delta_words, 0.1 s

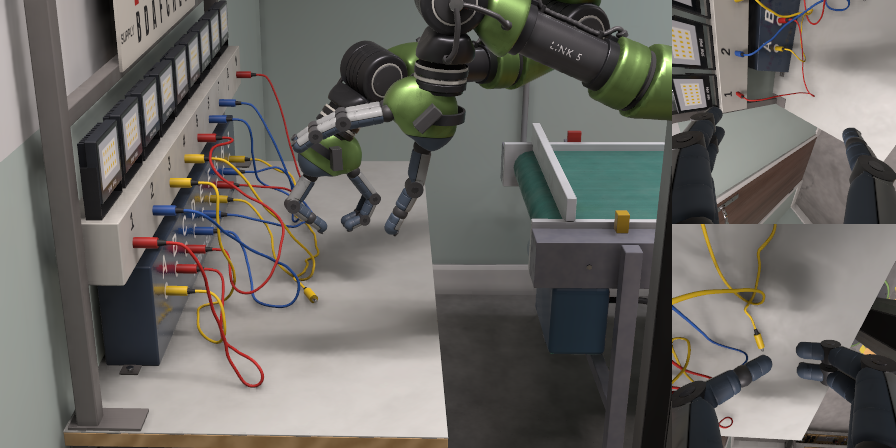R -9 550 1367, 5 100 -5, 97 -4 25, 23, tips 0 -20 130, 12 20 131, -12 19 130. L 11 384 1105, -71 70 -3, 70 71 3, 126, tips 0 75 145, 12 -74 147, -12 -74 147. Base. Camera 645, -1 37 93, 100 2 0

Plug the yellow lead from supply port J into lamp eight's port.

R left 15 down 13 near 18 ccw 6 open 1t500500500i500500500m500500500 L right 0 tipaway 0i500500500m500500500 B500500500
